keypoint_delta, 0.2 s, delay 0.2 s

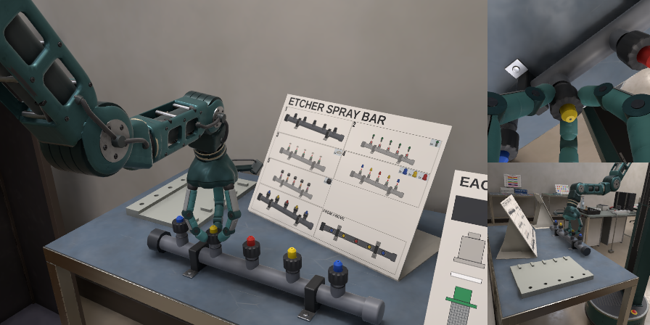R -84 465 822, -3 97 -24, -14 -24 -96, 26, tips 0 -24 152, 16 9 151, -19 11 153. Base. Camera 556, -2 37 93, 100 6 0

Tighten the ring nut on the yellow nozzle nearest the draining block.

R481500500506500505559498503t500497500i502501500m498501500 B500500500
